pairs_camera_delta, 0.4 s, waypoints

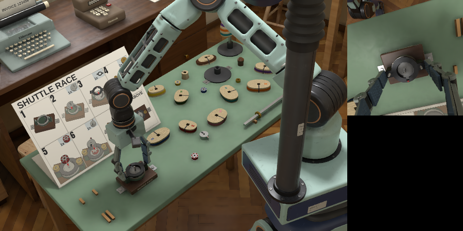R -121 155 1353, 10 76 64, -74 49 -46, 85. Base. Camera 1042, -10 -76 -65

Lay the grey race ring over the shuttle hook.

position x=+0 y=+2 z=+1 rotation rx=+0.1 ry=+0.3 rz=+0.4 grip=-6 | base forward=+0 left=+1 turn_left=+0.0
